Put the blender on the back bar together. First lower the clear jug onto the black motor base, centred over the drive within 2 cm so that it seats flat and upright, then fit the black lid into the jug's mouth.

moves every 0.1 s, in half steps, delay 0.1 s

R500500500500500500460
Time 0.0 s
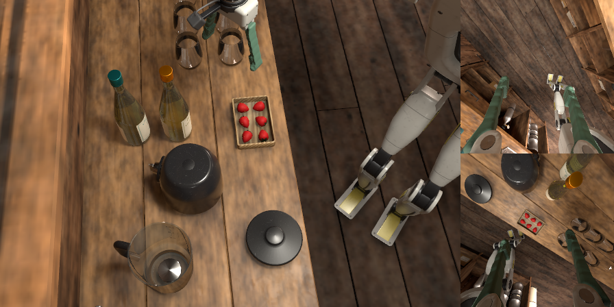C565 R495713417500600500422500563124e528616481 L674695268500600500423500563124e733608314

R497502488498498501460
R492504467495496503460
R488508441492492505460
R482512421487488506460e473524470
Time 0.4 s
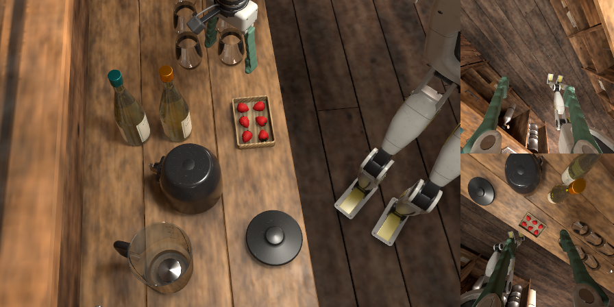C565 R493714410498600497420500560087e527617478 L674695268500600500423500563124e733608314

R477514407484484508473e469530470
R475514399481482510500
R475512397479482512500
R476514394477480513500
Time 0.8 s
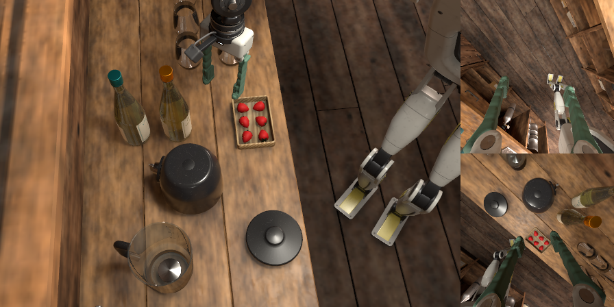C565 R488717389493598484413502550060e522621469 L674695268500600500423500563124e733608314

R476514394475480514500
R476512394475478514500
R473512393474478515500
R475512392473478513500
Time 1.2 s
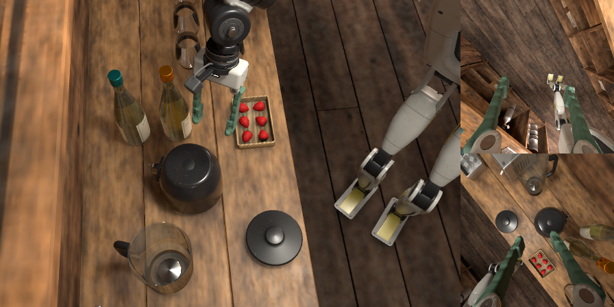C565 R483719366488593467406501535060e518626461 L674695268500600500423500563124e733608314

R476512394473478513500
R476512394474478515500e472550468
R476514394475478514500e473554465
R476516394477480513500e478552459
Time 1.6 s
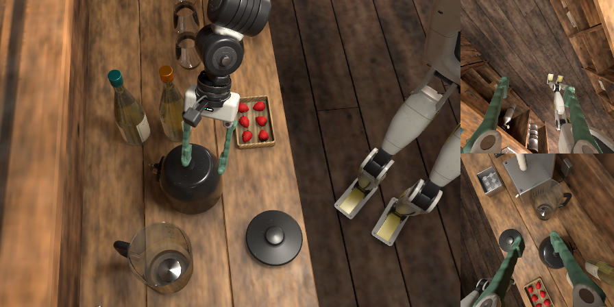C565 R478722344487585449402497520060e513635452 L674695268500600500422500563124e733608314

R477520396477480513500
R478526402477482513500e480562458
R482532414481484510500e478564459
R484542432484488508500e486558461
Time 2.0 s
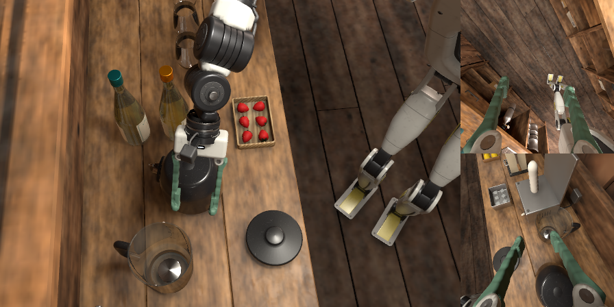C565 R474729321489575435401491507060e510648442 L674695268500600500423500563124e733608314

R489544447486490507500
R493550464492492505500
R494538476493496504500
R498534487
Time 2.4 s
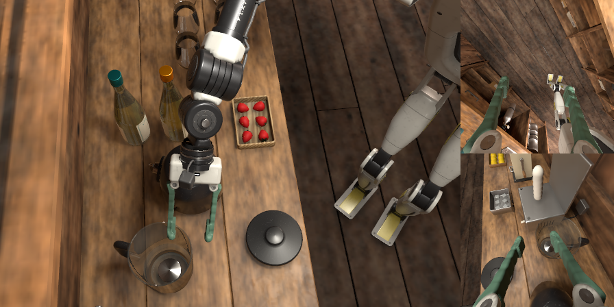C565 R472738314490571431401488503060e509656435 L674695268500600500423500563124e733608314

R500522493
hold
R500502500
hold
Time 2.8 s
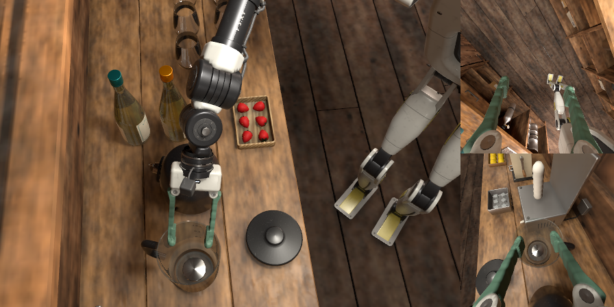C565 R472740313489571430401488503060e509658434 L674695268500600500423500563124e733608314

hold
R504500499
R523500502
R544500502
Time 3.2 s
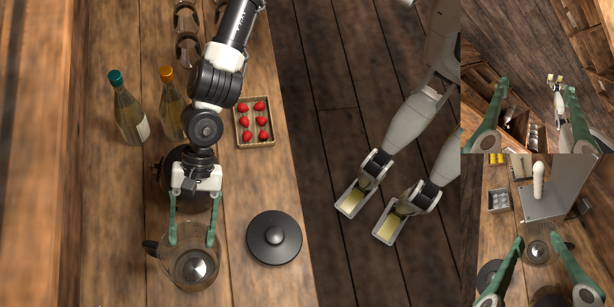C565 R474741314489571430401488503060e509658435 L674695268500600500423500563124e733608314

R554500503
R555498504
R547500503
R534500501501500497500
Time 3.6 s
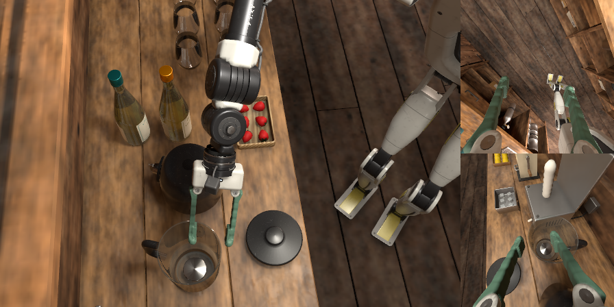C565 R486740314489571430401488503060e509655437 L674695268500600500422500563124e733608314

R519502500
hold
hold
hold
R499516491
